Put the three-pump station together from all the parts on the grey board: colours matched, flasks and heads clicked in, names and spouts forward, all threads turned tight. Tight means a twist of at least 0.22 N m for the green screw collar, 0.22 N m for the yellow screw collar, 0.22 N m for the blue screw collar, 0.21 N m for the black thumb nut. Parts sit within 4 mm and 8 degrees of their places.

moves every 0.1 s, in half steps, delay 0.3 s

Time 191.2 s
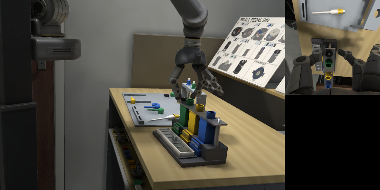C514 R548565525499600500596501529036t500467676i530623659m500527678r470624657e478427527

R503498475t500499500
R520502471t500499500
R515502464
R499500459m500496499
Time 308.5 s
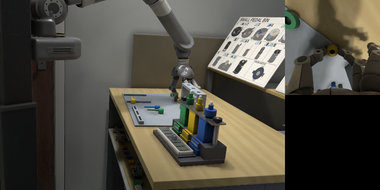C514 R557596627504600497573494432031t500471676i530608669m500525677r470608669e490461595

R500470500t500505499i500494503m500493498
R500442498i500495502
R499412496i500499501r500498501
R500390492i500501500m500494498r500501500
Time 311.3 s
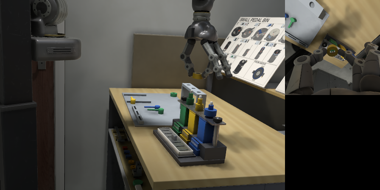C514 R555543512504600496572495431033t500471676i530607670m500527678r470607670e473421535

R498530464i500492505
R499524488i500493503r500494503
R500514498i500494503m500490497r500493503
R500506500
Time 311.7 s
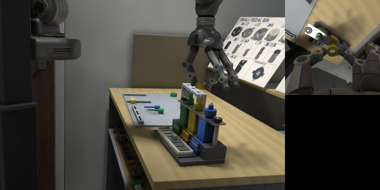C514 R555549493503600497572495431032t500471675i530603672m500526678r470604672e477425528

Rt500506499i500497501m500491498r500496502
Ri500498501
Rr500498501
Rt500505499m500492498r500499500
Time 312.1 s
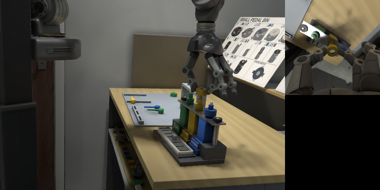C514 R554552492504600496572495431032t500471675i530596675m500526678r470597675e477426527

Rt500503499i500503498m500494498r500503499
Ri500507496m500496499r500508496
R500506500t500502499i500511494m500497499r500511494
R498520502500500498500i500513493r500512493
R498530502i500511494r500510494
R498534500t500504499i500506497m500493498r500505497
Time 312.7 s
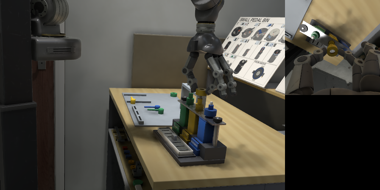C514 R555552492504600496572494431032t500471676i530599674m500527678r470600674e478426527

R500532500t500505499i500497502m500491497r500497502
R500526500t500506499i500492505m500490497r500492505
R500516500500506500500i500492505r500492505
R500506500500512500500i500492505r500492505
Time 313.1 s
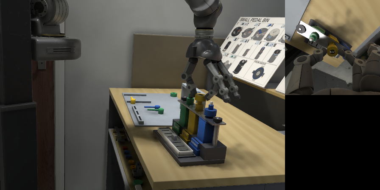C514 R554558492504600496572494431032t500471676i530612667m500527678r470610668e480429527

R500502502500526498500i500493503m500492498r500493504
R500502502500546500500t500505498i500496502r500495502
R500502502500570500500t500504499i500498501m500493499r500498500
R500502502500594500500i500501500r500501499
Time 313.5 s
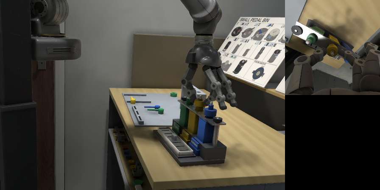C514 R554561492504600496567494426032t500471676i530602673m500526678r470601674e481430528

R500502502500608500500i500501499m500492498r500503499
R502502502500610500500m500493498
R502502500500610500500i500502499m500494498r500502499
R502502500500610500500t500503499i500504498r500503498e523526532
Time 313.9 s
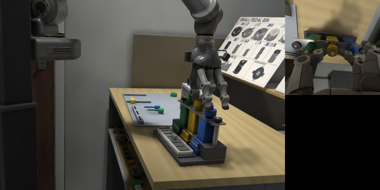C514 R554561492501600494514494401032t500471676i530599675m500526678r470598674e485433536

R502502502500584500500i500505498m500495499r500504498
R502502500500540500500t500504499i500503498m500493498
R500502500t500506498i500498501m500490497r500499501
Ri500496502m500489497r500495502
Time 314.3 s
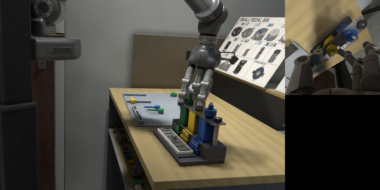C514 R555561492497600495438494422032t500471676i530602673m500526678r470602673e490437543

R500500500500500500500t500507498i500494503m500489497r500495502
Rt500503500i500498501m500494499r500499500
Rt500499500i500503498m500500501r500504498
Rt500498500i500504498m500502500
